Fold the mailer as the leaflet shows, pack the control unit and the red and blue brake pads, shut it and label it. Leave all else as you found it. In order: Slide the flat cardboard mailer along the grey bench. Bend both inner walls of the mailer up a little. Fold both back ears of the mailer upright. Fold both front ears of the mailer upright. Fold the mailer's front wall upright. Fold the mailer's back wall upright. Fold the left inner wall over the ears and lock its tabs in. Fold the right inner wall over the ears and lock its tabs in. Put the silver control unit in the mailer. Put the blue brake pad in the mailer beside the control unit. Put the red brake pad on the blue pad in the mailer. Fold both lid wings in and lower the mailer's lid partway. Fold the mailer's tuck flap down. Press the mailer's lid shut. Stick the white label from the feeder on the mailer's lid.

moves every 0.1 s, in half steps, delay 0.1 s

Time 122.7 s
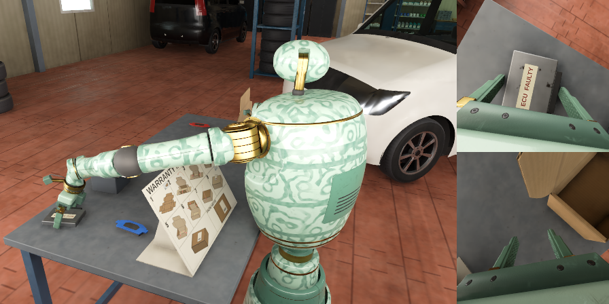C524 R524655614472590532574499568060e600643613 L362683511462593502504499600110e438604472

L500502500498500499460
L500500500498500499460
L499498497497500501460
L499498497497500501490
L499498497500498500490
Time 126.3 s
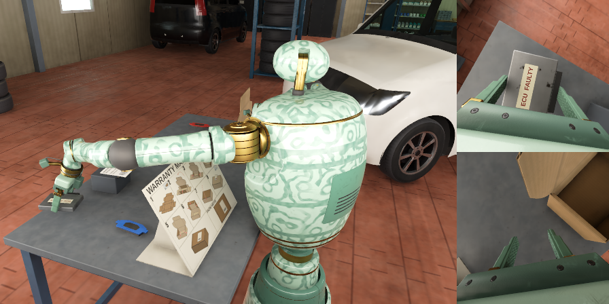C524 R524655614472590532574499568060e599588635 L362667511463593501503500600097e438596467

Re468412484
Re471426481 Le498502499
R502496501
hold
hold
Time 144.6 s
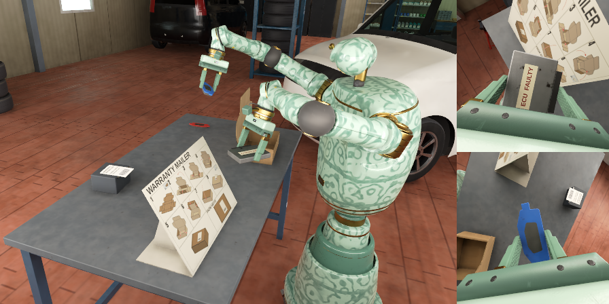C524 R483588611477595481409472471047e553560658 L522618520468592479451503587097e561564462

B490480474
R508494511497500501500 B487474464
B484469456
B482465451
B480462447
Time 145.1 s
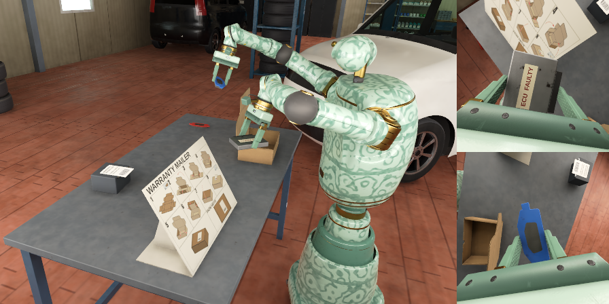C524 R497588645475595484405472483047e570560679 L524618550466592483462503593097e556564484

B478460444
B478460444
B480462446
B482465450
B484469457
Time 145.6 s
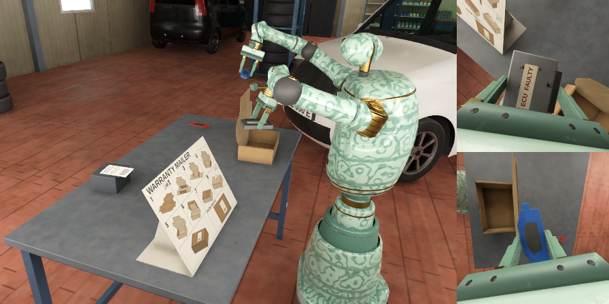C524 R528588695472595489404472503047e607560713 L535618596463592491483503598097e552564525

B487475465
B490482475
B494489485
hold
hold
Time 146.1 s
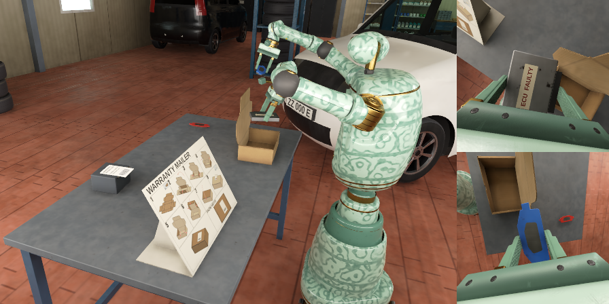C524 R547588716471595492405472513047e630560728 L544618617462592494493503600097e554564548

L499498497
hold
hold
hold
hold
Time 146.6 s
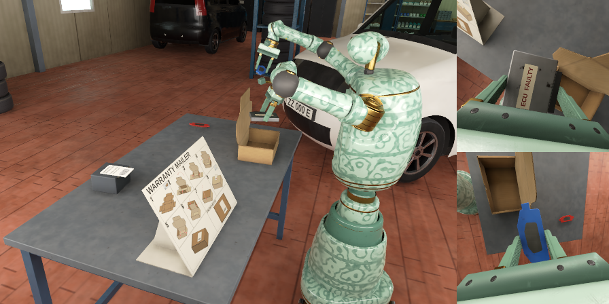C524 R547588716471595492405472513047e631560728 L544618617462592495493503600097e554564548

L516520530503506504500
L530544564504512509500
L535554578506514510500
L533556577505516507500e494550566
L527560572504516504500e496562565
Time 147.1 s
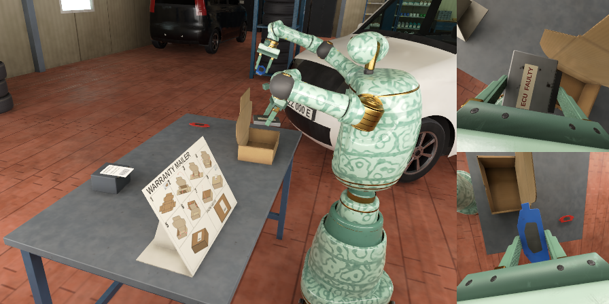C524 R547588716471595492405472513047e631560728 L549628630457590501501500600097e553568559

L521564571503516499500e501564561
L516568571500518496500e505566556
L513568569498518495500e510564552
L510560561498516495500e513558545
L509550549500514496500e513550536
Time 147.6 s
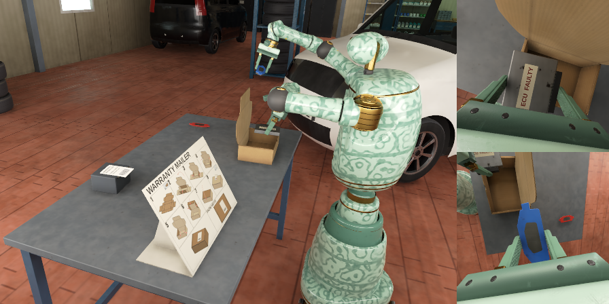C524 R547588716471595492405472513047e630560728 L553646650460592507516500599097e554586576

L507536535500512496500e511536523
L504522522499508497500e508522515
L502510510e504510509
Le501502503
hold
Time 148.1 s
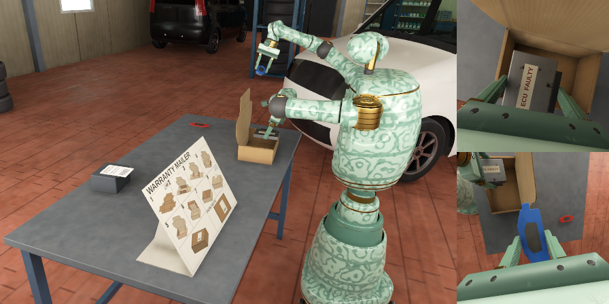C524 R547588716471595492405472513047e630560728 L554654657463593509524500597097e557595582

L503496499
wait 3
L504496502
hold
L503496499
hold
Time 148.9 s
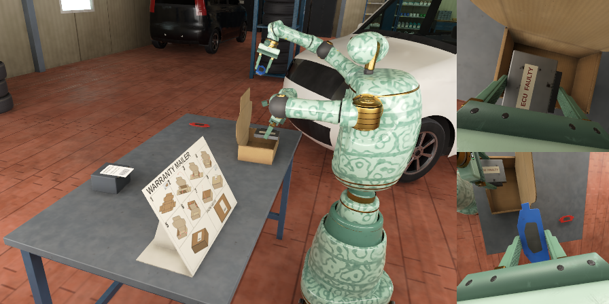C524 R547588716471595492405472513047e630560728 L555654657464593509524500597097e557594583

hold
L474518507
L450538515
L453554514
L469560509502500501500
L487564503
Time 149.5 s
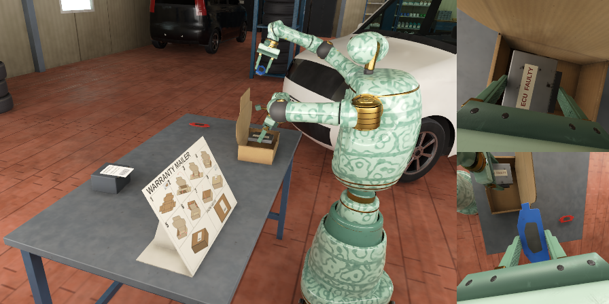C524 R547588716471595492405472513047e630560728 L546662660464593508523501597097e558601584

L500564500
L503556499
L503542499
L503532499
L503526499
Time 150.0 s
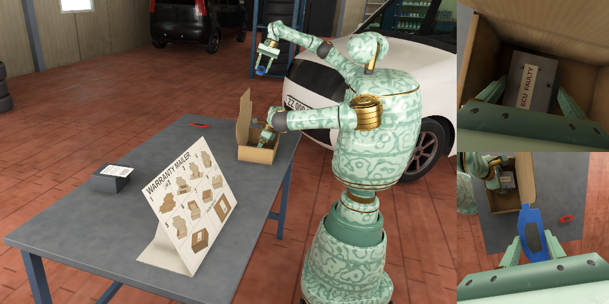C524 R547588716471595492405472513047e630560728 L544678660464593509523500597097e561611585

L503512499
hold
hold
L501498498500500500511
hold
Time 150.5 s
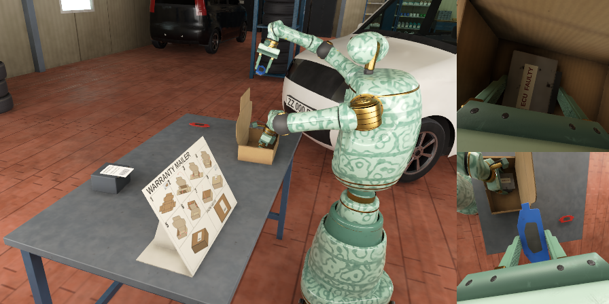C524 R547588716471595492405472513047e630560728 L544682660464593509523500597097e562613585

L503500499
hold
hold
hold
L500492500
L500452500
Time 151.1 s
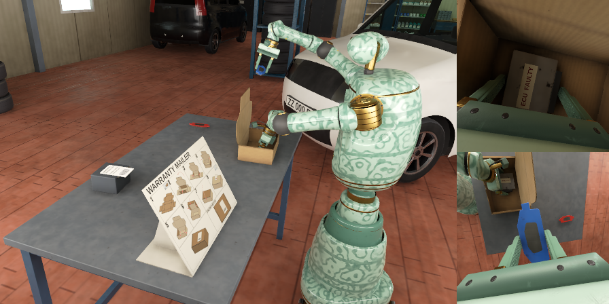C524 R547588716471595492405472513047e630560728 L545682660464593509523500597108e562613585

L500410500
L501394498e479434492
R504496497499502502500 L500398496
R513496487499514506500 L501436489499500502500
R523494476496526512500 L502474479500500504500
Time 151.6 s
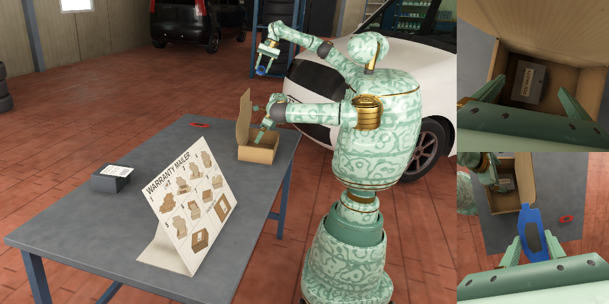C524 R547588715470595492405471515047e631560729 L545659660463592510524499597108e558601583

R529494470494532513500 L503492472500500504500
R529494470494532513500 L502494474500500504500
R528494471494534508500 L501494476499500506500
R528494471489534504500 L501494476499500506500
R528496471488532501500 L502494474500500504500
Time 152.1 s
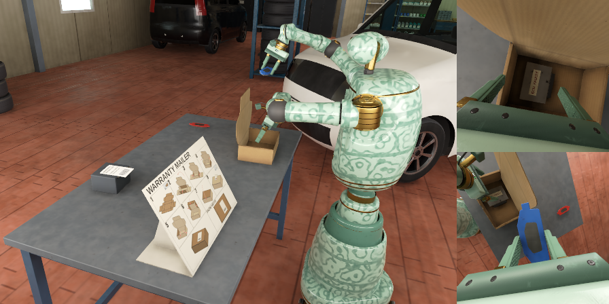C524 R554587708459591499418464545047e641559733 L545657653459590510524501597108e555597578

R527496473487532498500 L502494474500500504500
R528498476487534496500 L502494474500500504500
R528502476486532497500 L504494475500502504500
R527506478483530503500 L504492475500502504500
R527510482480528508500 L504492475500502504500
